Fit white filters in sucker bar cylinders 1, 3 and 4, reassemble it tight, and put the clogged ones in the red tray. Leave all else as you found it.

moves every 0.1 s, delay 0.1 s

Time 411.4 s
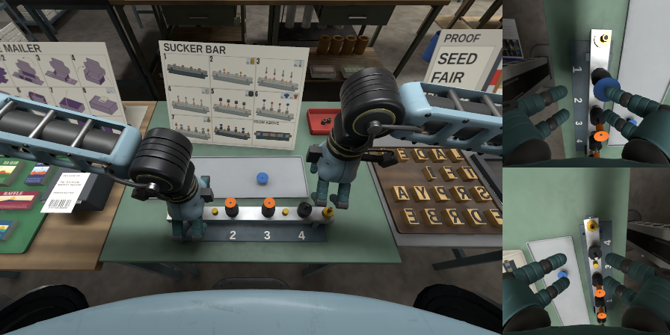C557 R536599304501600500488500401046t519469615i519531615m481531615r481469615e609550285 L469612291499600503500497600046t519531615i519469615m481469615r481531614e396535289 E500557

R470502521 L493474502
R458509528 L485457507t500502502
R450521533e453507536 L474444512t500496497
R445535535e447513534 L468440514t500495496
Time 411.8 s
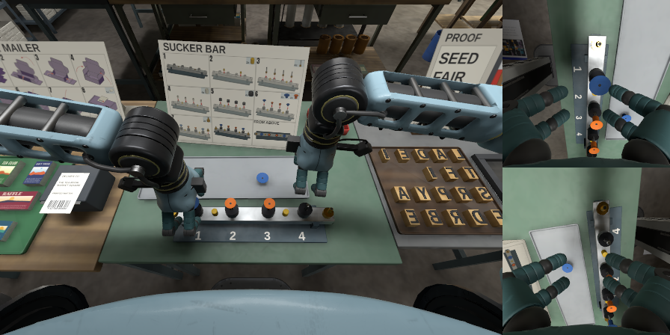C557 R526601310501600499488499401046t519469615i519531615m481531615r481469615e601550291 L466603292500600501500499600050t519536618i519470614m481470614r481531614e392533284 E500557

R444549537e445519529 L469442514i500499500
R448555535 L476451511t500498498
R456556530 L486464507
R468549522 L494477503
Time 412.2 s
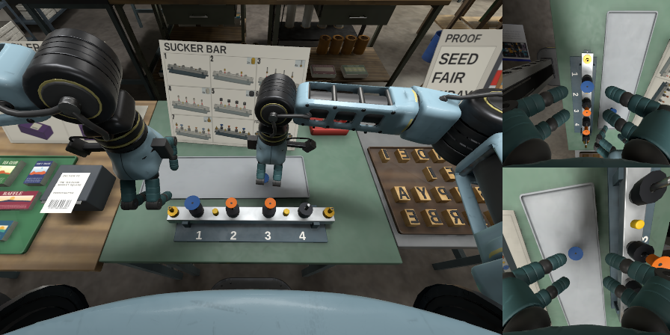C557 R508617323502600498488498401046t519469615i519531615m481531615r481469615e583555302 L457585297501600500500500600044t519530614i519470614m481470614r481531615e385531273 E500557

R481540513
R491529506
R497519502
R500512500
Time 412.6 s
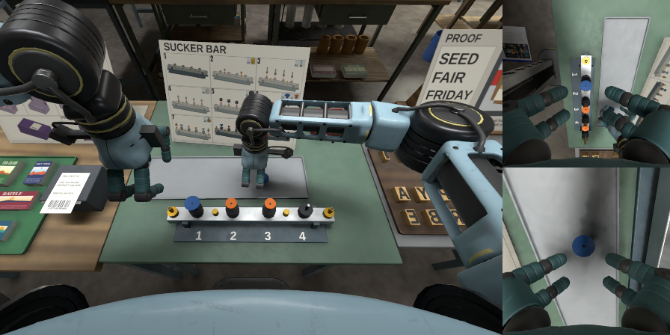C557 R501629327502600499488499401046t519469615i519531615m481531615r481469615e572562304 L456581297501600500500500600044t519530614i519470614m481470614r481531614e384529271 E500557

R501507499
hold
hold
hold
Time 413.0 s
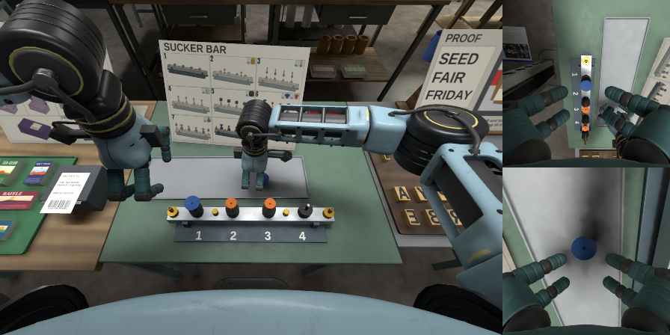C557 R501632327501600500488500401046t519469615i519531615m481531615r481469615e572564304 L456581298500600500500500600044t519530614i519470614m481470614r481531615e384529271 E500557

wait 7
R502500499 L502499499
hold
hold
hold
hold
R502504499
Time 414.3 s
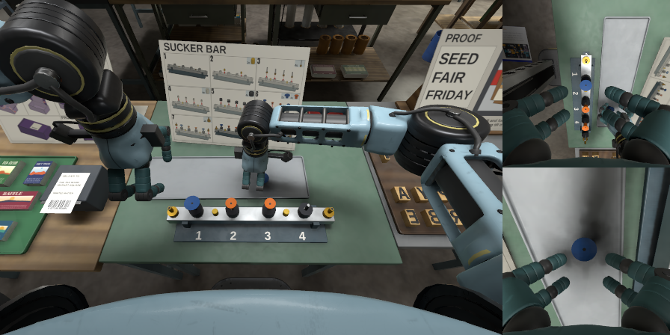C557 R502632327501600500488500401046t519469615i519531615m481531615r481469615e573564303 L456580298500600500500500600044t519530614i519470614m481470614r481531615e384529272 E500557

R504509499
R505516499
R505519499t500505496i500495496m500496496r500505496
R504518499t500510494i500490494m500491494r500510494
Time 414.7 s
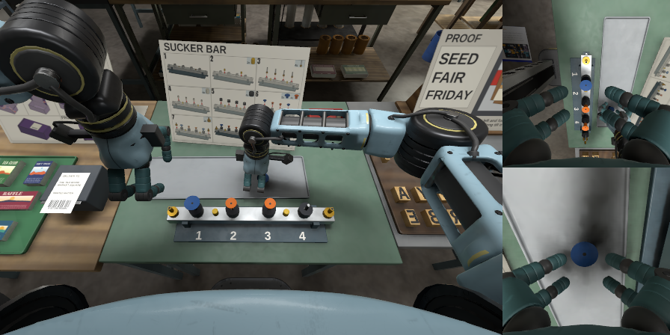C557 R502636328501600500488500401046t519469615i519531615m481531615r481469615e573565303 L456580298500600500500500600044t519530614i519470614m481470614r481531615e384529272 E500557

R502513499
R501508498t500509497i500491497m500492497r500509497
R501504498t500511499i500491499m500492499r500509499
R501503499t500504499i500497499m500496499r500503499
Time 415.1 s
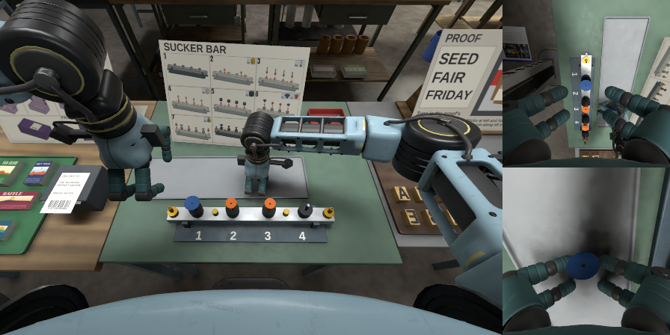C557 R503640327501600500488500401025t519480609i519521609m481522610r481479609e573567303 L456580298500600500500500600044t519530614i519470614m481470614r481531615e384529271 E500557

Rt500503498i500495497m500494497r500505497
R500502499t500504500i500495500m500495500r500505500
R500502499
Ri500496501m500496501
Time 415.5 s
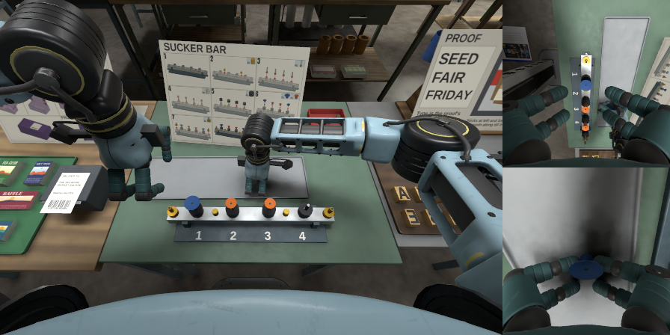C557 R503641327501600500488500401013t519486608i519515608m481515608r481485608e573568302 L456580298500600500500500600044t519530614i519470614m481470614r481531615e384529272 E500557

Rt500500499i500499499m500499500r500499500
Rt500502498i500496497m500497498r500502498
Rt500504497i500494495m500495496r500505496
Rt500504497i500493495r500506496
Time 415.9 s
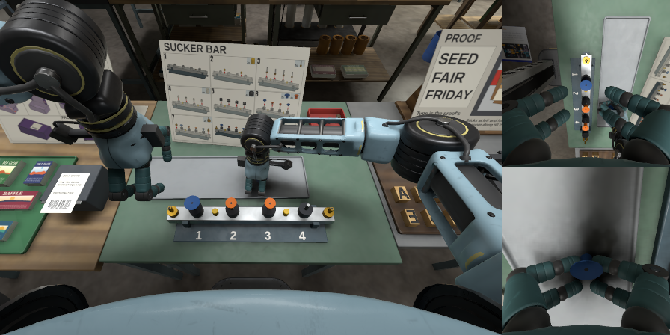C557 R503641328501600500488500401010t519487608i519513608m481511607r481488607e572568303 L456580298500600500500500600044t519530614i519470614m481470614r481531615e384529272 E500557

Rt500505498i500493496m500495497r500506497
hold
Rr500502500
Ri500493496m500499500
hold
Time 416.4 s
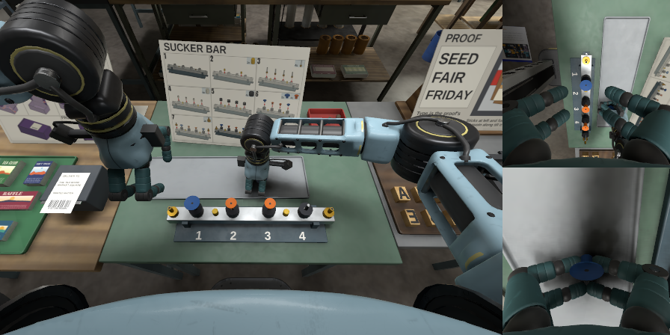C557 R503641327501600500488500401009t519488608i519513608m481507605r481493605e572568303 L456580298500600500500500600044t519530614i519470614m481470614r481531615e384529272 E500557

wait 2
R501497499
R501493499
R501486499
R501481499
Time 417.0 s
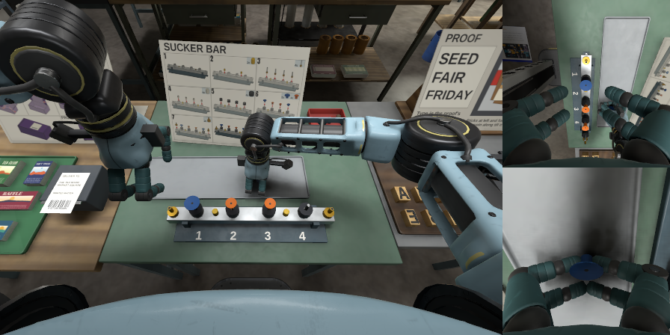C557 R503640327501600500488500401009t519488608i519513608m481507605r481493605e573567302 L456580298501600500500500600044t519530614i519470614m481470614r481531615e384529271 E500557

R501482499
R501486499
R500491500
Ri500494497r500499500
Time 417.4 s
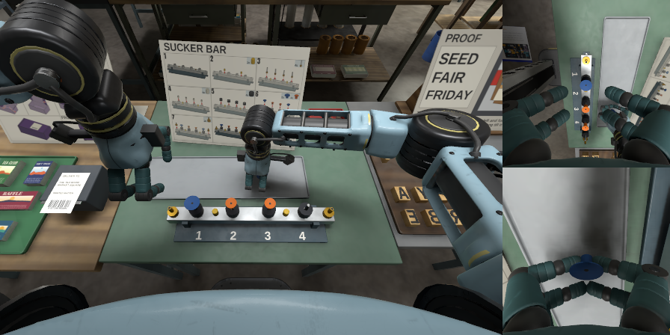C557 R503635327501600500488500401009t519488608i519513608m481507605r481493605e574565303 L456580298500600500500500600044t519530614i519470614m481470614r481531615e384529272 E500557

R500498499
hold
hold
R501493499
